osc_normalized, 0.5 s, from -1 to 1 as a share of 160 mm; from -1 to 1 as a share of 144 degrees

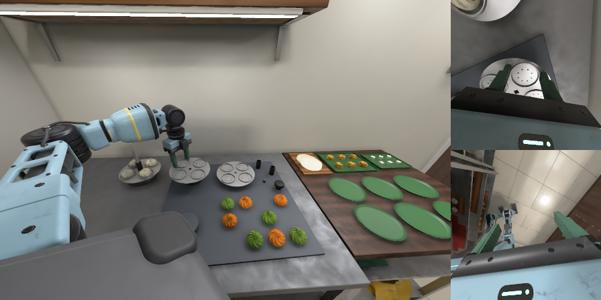R 314 -386 1153, 0 0 -100, 0 -100 0, 110. L 391 605 921, -1 0 -100, 95 30 0, 60. Base. Head 49 32. Camera 181 68 1312, 56 64 -52, 75 -66 0

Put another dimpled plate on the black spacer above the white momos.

[0.000, 0.000, 0.000, 0.000, 0.000, 0.000, -1.00, -0.189, 0.251, 0.582, 0.000, -0.003, -0.208, 0.09, 0.000, 0.000, 0.000, 0.000, 0.000]
